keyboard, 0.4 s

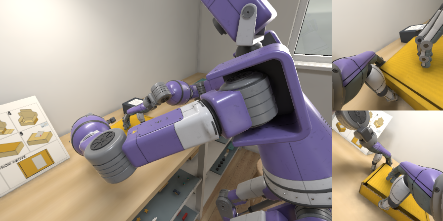R -168 432 675, -18 98 -9, -92 -13 36, 64, tips 15 7 124, 21 86 126, 3 86 125, -13 86 122. L -300 481 682, 16 95 26, 49 15 -86, 79, tips 15 0 125, 21 -93 126, 4 -93 126, -13 -94 122. Base. Camera 516, -2 45 89, 100 4 0

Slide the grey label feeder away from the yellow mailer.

R> a7 r27 w18 i2 x11 thumb 0 6 0 index 0 -6 0 middle 1 -5 0 ring 0 -5 0 L> x1
